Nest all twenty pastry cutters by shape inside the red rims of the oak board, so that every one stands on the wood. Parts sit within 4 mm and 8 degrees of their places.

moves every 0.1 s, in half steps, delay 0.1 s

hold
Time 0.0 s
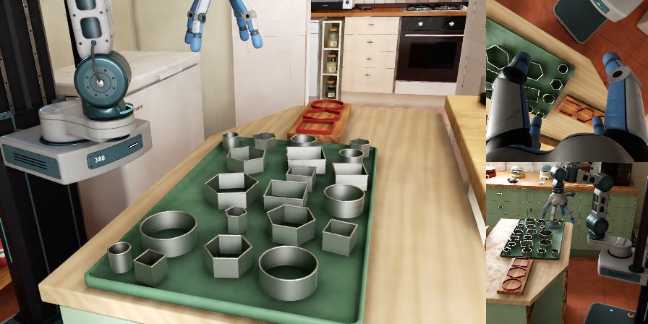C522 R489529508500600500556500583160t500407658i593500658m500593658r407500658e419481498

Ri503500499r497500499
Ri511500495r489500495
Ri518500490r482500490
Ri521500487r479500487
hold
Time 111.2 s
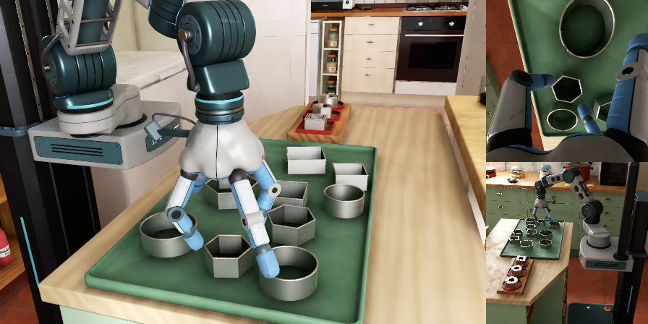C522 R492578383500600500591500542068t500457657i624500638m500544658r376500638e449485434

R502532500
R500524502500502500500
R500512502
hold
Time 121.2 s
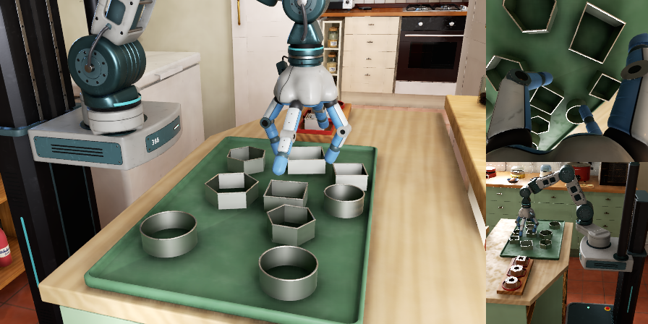C522 R525573435500600501585500448077t500452657i624500638m500548658r376500638e463477456

R467502378498538500500e494518449
R471508394498534500500e499518454
R480516416498528500500
R484522440498520500500
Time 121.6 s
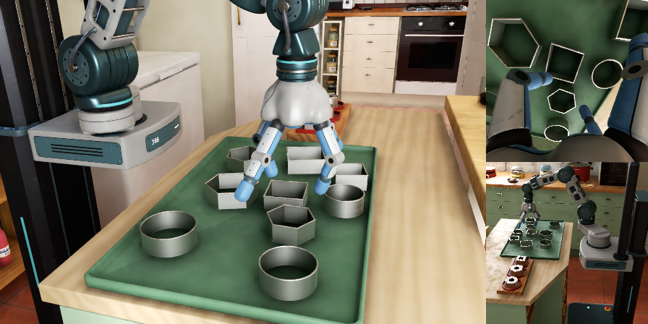C522 R518574410500600501568501427077t500452657i624500638m500548658r376500638e463481446

R490522465498512500500
R496516483
R498510493500502500500
R499504498
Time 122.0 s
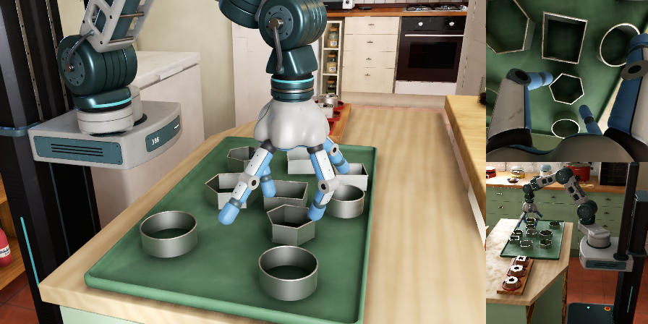C522 R516578404500600500562500422077t500452657i624500638m500548658r376500638e464483443

hold
hold
R500516500498500500500
R500530500
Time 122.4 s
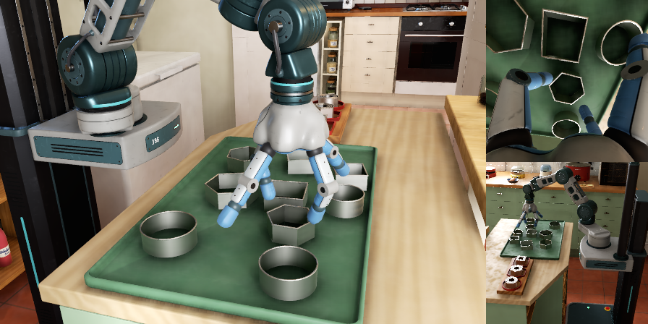C522 R516578403500600500562500422077t500452657i624500638m500548658r376500638e464484443

R500530500
R500522500
hold
R500504500
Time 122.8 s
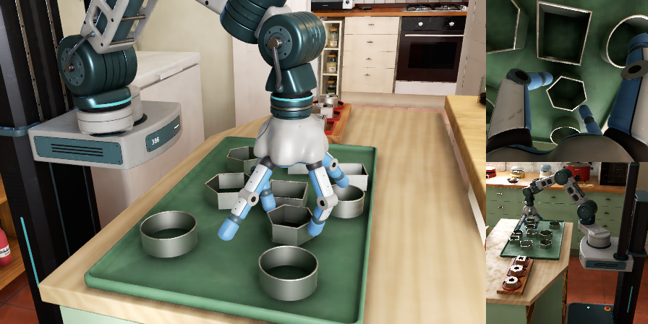C522 R516584403500600500562500422077t500452657i624500638m500548658r376500638e465485442

hold
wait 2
Rt500505500m500495500
hold
Rt500505500m500494500
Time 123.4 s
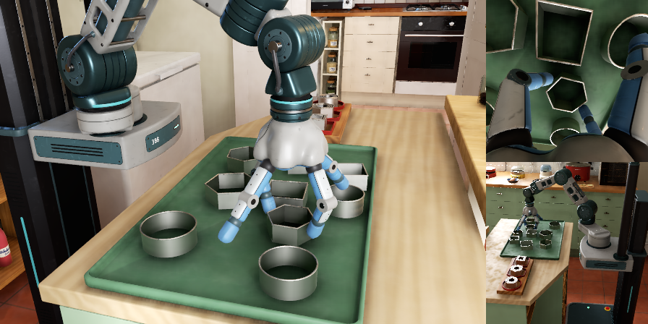C522 R516584403500600500562500422070t500456657i624500638m500545658r376500638e465485442

Rt500505500m500494500
Rt500505500m500494500
Rt500502499m500495498
Rt500505498i498500502m500490497r503500503
Rt500508498i495500504m500486496r507500506
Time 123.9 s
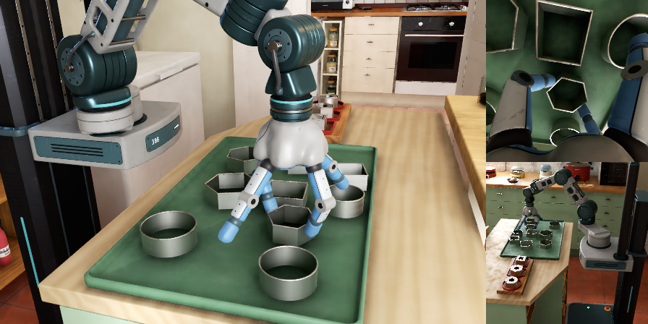C522 R516584403500600500562500422065t500458657i623500638m500542658r377500639e465485442

R500488502t500508498i493500505r507500506
R500468502t500508498i493500505r507500505
R501452504t500508498i493500505r507500505
R504442509r507500505
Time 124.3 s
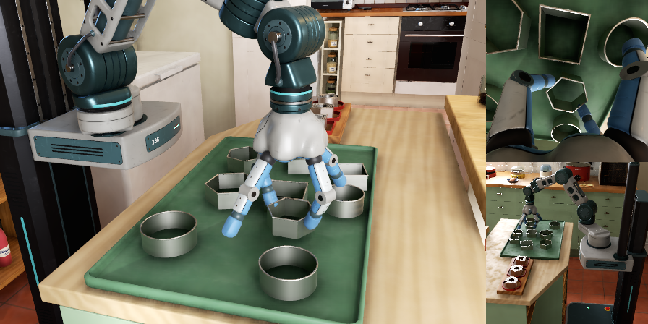C522 R516579404500600500562499422064t500458657i615500644m500542657r385500646e464483444

R508444527500502500500i495500504r507500505
R515456555500506500500i495500503r507500505
R523474586500508500500i495500504r507500504
R530488609500510500500i495500503r506500504
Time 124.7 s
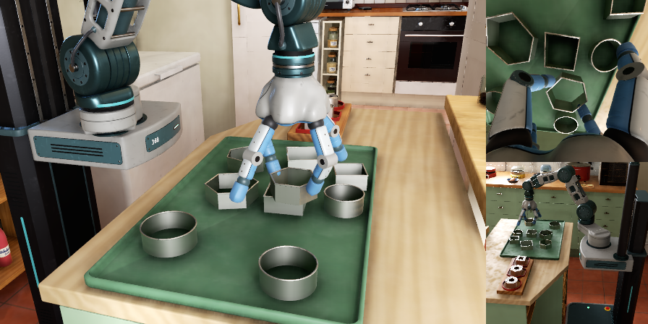C522 R519569414501600499559499419064t500458657i610500648m500542657r394500651e462478451

R533498622501510502500i495500503r505500503
R532500624502512500500i494500503r504500502e507488547
R532500624502512500500r501500500e507492545
R531498623502510500500e511492544
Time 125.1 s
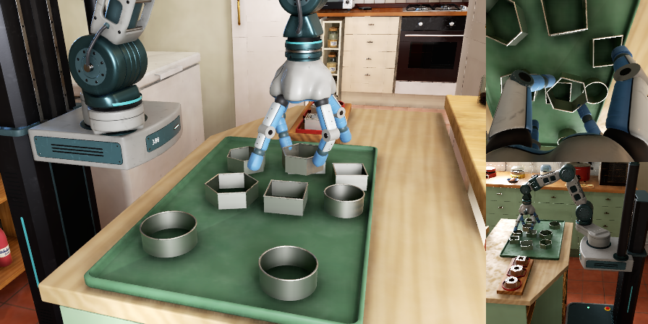C522 R526569440500600499552499414064t500458657i604500652m500542657r399500654e463475462

R534500626502510500500i498500502r502500501e518494544
R534500626502510500500
R532500624502512500500i497500502r504500502
R534500624500512500500i495500503
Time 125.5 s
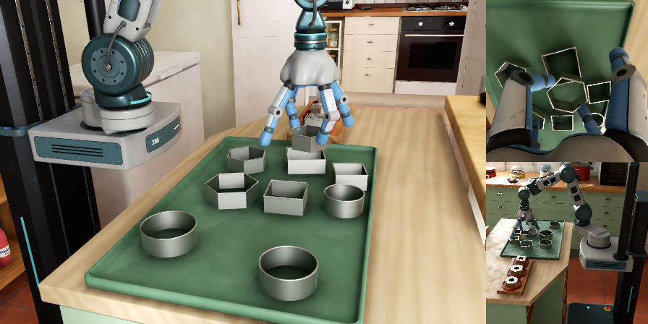C522 R533569467500600500544500410064t500458657i601500654m500542657r401500655e468473472

R534500624500510500500
R532500624502510500500
R532500624502510499500
R532500624500512498500
